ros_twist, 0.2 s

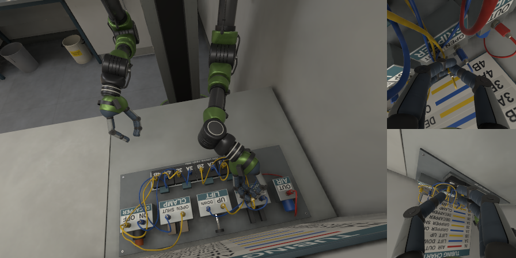R 483 -218 144, 65 25 -72, -58 78 -26, 21, tips 0 -20 146, 12 18 147, -12 19 147. L 746 151 96, 70 19 -68, 29 80 52, 0, tips 0 4 143, 12 1 143, -12 -13 147. Base. Camera 813 -20 707, -48 4 -87, 17 98 -5

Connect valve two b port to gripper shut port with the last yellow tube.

right_twist: {linear: {x: 0.000, y: 0.000, z: 0.000}, angular: {x: 0.00, y: 0.00, z: 0.00}}
right_gripper: {position: 0.021}
right_thumb: {thumb_x: 0.000, thumb_y: 0.000, thumb_z: 0.000}
right_index: {index_x: 0.000, index_y: 0.000, index_z: 0.000}
right_middle: {middle_x: 0.000, middle_y: 0.000, middle_z: 0.000}
left_twist: {linear: {x: 0.000, y: -0.012, z: 0.015}, angular: {x: -0.57, y: -0.03, z: 0.00}}
left_gripper: {position: 0.000}
left_thumb: {thumb_x: 0.000, thumb_y: 0.000, thumb_z: 0.000}
left_index: {index_x: 0.000, index_y: 0.000, index_z: 0.000}
left_middle: {middle_x: 0.000, middle_y: 0.000, middle_z: 0.000}
cmd_vel: {linear: {x: 0.000, y: 0.000}, angular: {z: 0.00}}
